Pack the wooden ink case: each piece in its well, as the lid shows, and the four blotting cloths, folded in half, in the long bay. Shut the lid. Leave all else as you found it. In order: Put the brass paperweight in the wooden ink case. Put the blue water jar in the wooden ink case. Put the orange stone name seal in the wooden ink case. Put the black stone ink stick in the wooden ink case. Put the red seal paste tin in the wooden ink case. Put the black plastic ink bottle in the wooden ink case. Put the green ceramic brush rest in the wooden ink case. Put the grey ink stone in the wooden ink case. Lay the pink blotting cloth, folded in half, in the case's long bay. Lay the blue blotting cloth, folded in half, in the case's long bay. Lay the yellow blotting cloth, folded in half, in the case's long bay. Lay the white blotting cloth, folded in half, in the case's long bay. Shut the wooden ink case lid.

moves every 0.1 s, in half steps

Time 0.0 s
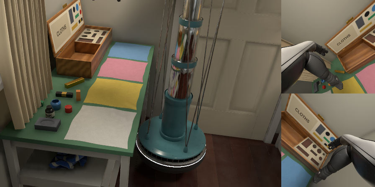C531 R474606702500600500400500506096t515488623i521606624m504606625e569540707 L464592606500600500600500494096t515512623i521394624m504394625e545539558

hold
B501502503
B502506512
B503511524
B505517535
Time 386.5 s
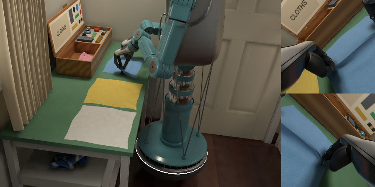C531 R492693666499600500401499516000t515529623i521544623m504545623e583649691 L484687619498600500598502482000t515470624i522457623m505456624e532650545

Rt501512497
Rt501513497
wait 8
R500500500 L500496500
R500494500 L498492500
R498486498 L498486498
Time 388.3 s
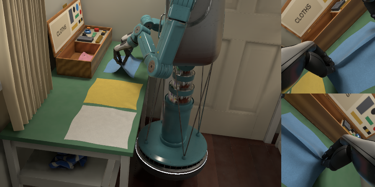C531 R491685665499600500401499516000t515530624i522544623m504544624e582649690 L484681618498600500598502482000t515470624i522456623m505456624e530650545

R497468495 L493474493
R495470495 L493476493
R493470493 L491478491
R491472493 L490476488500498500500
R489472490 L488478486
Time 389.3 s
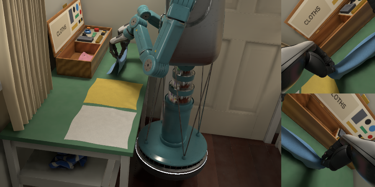C531 R485669659500600500401500515000t515530624i522544623m504544624e568651689 L478668611499600500599501485000t515470624i522456623m505456624e526648544

R483478481500498500500e456500509 L486480484
R482478485e457500503 L486480486500498498500
R482478485500498500500e462500494 L486480486
R483478481500496500500e462498498 L488480486500498500500
R484480483e461494504 L490482486500498500500
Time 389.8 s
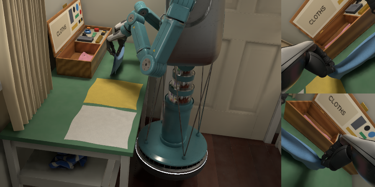C531 R481664655500600501401500513000t515530624i522544623m504544624e558651689 L475663608499600500599501487000t515470624i522456623m505456624e523647543

R487484490t501512497e467494505 L492486489
R493488493e479496503 L493492493
R495492495 L495494495498498500500
hold
hold
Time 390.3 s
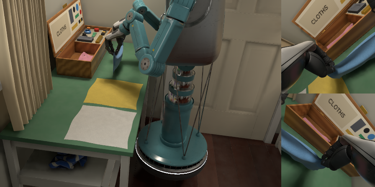C531 R479661653500600500401500513000t515531624i522544623m504544624e552650690 L473661606500600500599500488000t515470624i522456623m505456624e521646542

hold
hold
hold
hold
hold
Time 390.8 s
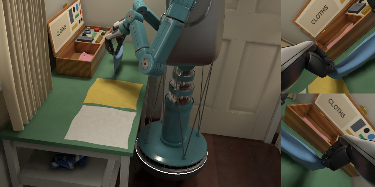C531 R479661653500600500401500513000t515531624i522544624m504544624e552650690 L473661606500600500599500488000t515470624i522456623m505456624e521646542

hold
hold
hold
hold
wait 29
R496498499 L496498501
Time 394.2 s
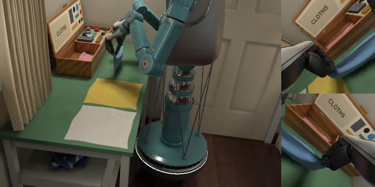C531 R479661653500600500401500513000t515531624i522544624m504544624e552650690 L473661606500600500599500488000t515470624i522456623m505456624e521646542

R492494501 L492496501
R486490502 L486492502
R481488503498500498500e472492512 L479488503502500500500
R475486504e460488520 L475484504
R471484506e461488514 L473484504
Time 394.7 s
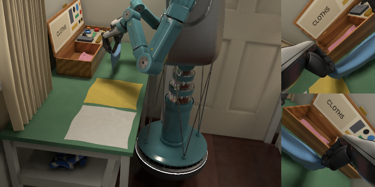C531 R475659654501600500401501512000t515531624i522544624m504544624e546649691 L469658607500600500599500488000t515470624i522456623m505456624e518645544

R471482504 L469484503
R471482504 L469484503e470488508
R471482504e466486509 L471482504
R469484505500498500500e462480520 L469484503
R469484505e465482517 L469486503
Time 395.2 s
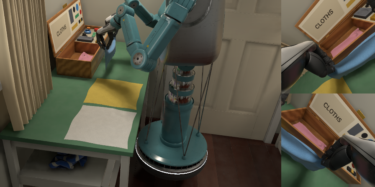C531 R467654655501600500401501512000t515531624i522544624m504544624e537645693 L461654607500600500599500488000t515470624i522456623m505456624e512642546

R469486505 L469488503
R469490505500500502500 L469490503
R469494503 L469492503
R469496503500500502500 L469496503502500502500
R469498505499500504500 L467498505501500504500
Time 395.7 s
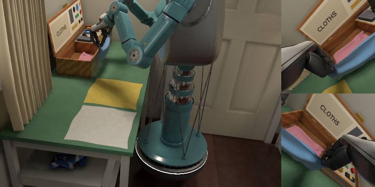C531 R459652656500600500401500512000t515531624i522544624m504544624e531642693 L453652608499600501599501488000t515470624i522456623m505456624e507640549

R467500505e482486513 L467502505
R467504505501500504500e476482523 L467504505499500504500
R467506505e481484517 L467506505
R469508505 L469506503501500504500
R471508504499500504500 L469508503
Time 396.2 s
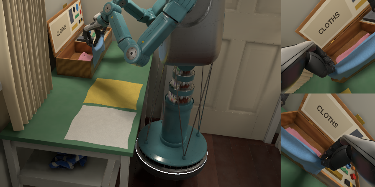C531 R450653657498600500401498512000t515531624i522544624m504544624e526639696 L444653610497600501599503488000t515470624i522456623m505456624e504638550

R471512504 L471512502
R473516504 L473516504499500504500
R475518502500500502500 L477520503
R479522503 L479522503
R482524501 L479524503
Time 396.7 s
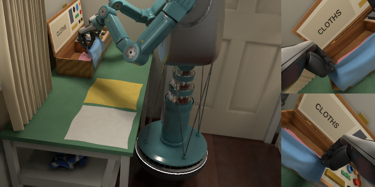C531 R443657658496600500401496512000t515531624i522544624m504544624e524638695 L437657610495600501599505488000t515470624i522456623m505456624e503638551

R484528501502500502500 L481528503502500502500
R484530501501500504500 L484530501
R486532502 L486530500
R486530502 L486530502500500502500
R483530503 L485532504
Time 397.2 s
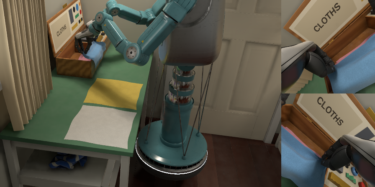C531 R439664658494600501401494512000t515531624i522544624m504544624e525639694 L433664611494600501599506488000t515469624i522456623m505456624e504638552

R483530503500500502500 L485532504
R484530501 L484530501502502502500
R486530502500500502500e495494509 L484530501
R484530501e489488517 L484530501500500502500
R483532503500500502500e493492509 L483528503
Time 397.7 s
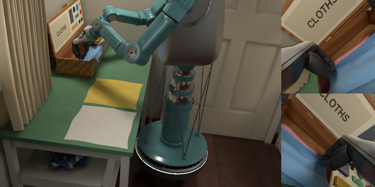C531 R435672658493600501401493512000t515531624i522544624m504544624e524638695 L429672611492600502599508487000t515469624i522456623m505456624e504639553

R484530501499500504500e496498497 L484528501501500504500
R484528501501500506500 L484530501501500506500
R484528501501500506500 L484530501501500506500
R481528503501500506500 L481526503501500508500
R479526503501500508500 L479524503501500508500
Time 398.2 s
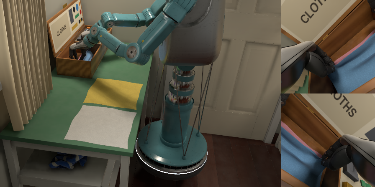C531 R430681659489599501401489512000t515531624i522544624m504544624e523638693 L424681612488599502598513488000t515469624i522456623m505456624e504639555

R475522502501500508500 L477522503501500508500
R473516504501500508500 L473516504501500508500
R471512504501500508500 L471512504501500506500
R475510504501500506500 L473508504501500506500
R479506503501500504500 L477506503501500506500
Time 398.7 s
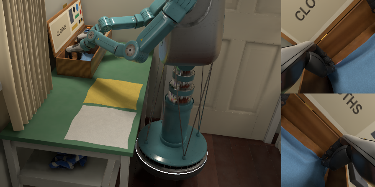C531 R423685660482598502402482512000t515531624i522544624m504544624e521637690 L417685613482598502598518488000t515469624i522456623m505456624e503638558

R484502501501500504500 L484504501501500504500
R490502502 L490502500
R496502501500500502500 L496500501
hold
L500500500
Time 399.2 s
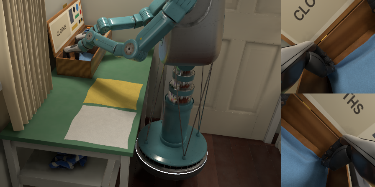C531 R420686660480598502403480512000t515531624i522544624m504544624e519636689 L414685613480598503597521488000t515469624i522456623m505456624e502637560

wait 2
Rt501511497i498496498m501500499 Li499503499m499500500
Rt501507499i499505501m500507501 Lt501494499i500494501m499492501
Rt500502500i500514502m500515502 Lt500498500i500486502m499485502
Rt500500501i500514501m500513500 Lt500500501i500483503m500488501
Ri500517500m500512500 Li500484500m500488501
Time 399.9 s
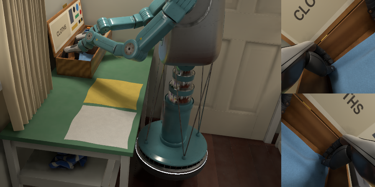C531 R420686660480598502403480512007t515533624i521553625m504556626e519636689 L414685613480598503597521488007t515467624i521446626m504444625e502637559

Rt500498500i500510500 Li500491500
Ri500505501
hold
L500500500m500498500
R502500500 L502500500
R506500499 L504498499m500498500
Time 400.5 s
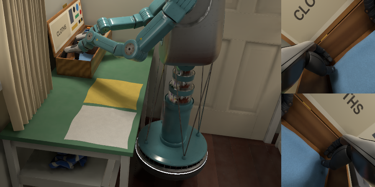C531 R420686660480598502403480512016t515531624i521563626m504562625e519636689 L414686613480598503597521488016t515469624i521437626m504438625e502637559

R508498499 L508498499m500498500
R508494499 L508496499m500499500
R508490499 L508492499m500501500
R506488499 L506486499m500501500
R504486499 L504486499
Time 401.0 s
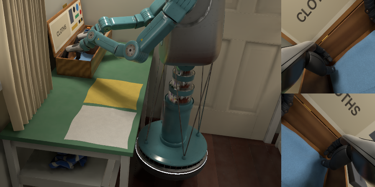C531 R422684660480598502403480512016t515531624i521563626m504563625e521637690 L416684613480598503597521488017t515469624i521437626m504437625e503638558

R502484500 L500484500e493496491
R500478500 L500478500
R500468500 L502468500
R502462500 L504464501
R506460501500500498500 L504462499
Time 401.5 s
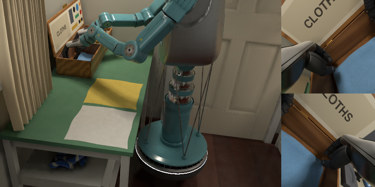C531 R423678660480598502403480512016t515531624i521563626m504563625e521637692 L417678613480598503597521488017t515469624i521437626m504438625e502637556

R508460499499500496500 L506462499499500496500
R510460498499500492500 L510462498499500492500
R512462498500500490500e486486510 L514462498498500490500
R515464496500500488500 L516462499498500488500
R516462499498500488500 L516462499498500488500
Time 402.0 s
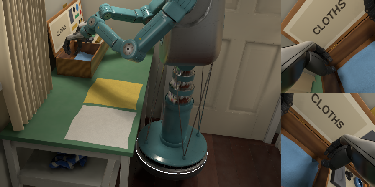C531 R426668660485599502402485512016t515531624i521563626m504563625e519634694 L420668613485599502598515488017t515469624i521437626m504438625e500635555

R516466499498500488500 L516466499498500488500e484486498
R514472498500500490500 L514472498498500490500e483484495
R510478498499500492500 L510480500499500492500e483486491
R506484499 L506486499e485488492
R504492501 L502492498498500498500e489490492
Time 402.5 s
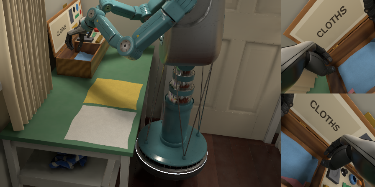C531 R430660659494600500401494512016t515531624i521563626m504563625e516632695 L424660612494600501599506488017t515469624i521437626m504438625e496632553

R502496500500500498500
R500500500
hold
hold
hold
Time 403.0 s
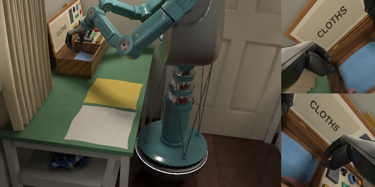C531 R430660659495600501401495512016t515531624i521563626m504563625e516632695 L424660612494600500599506488017t515469624i521437626m504438625e495631553

B498506500
B496517500
B493530500
B490541501
B487549501
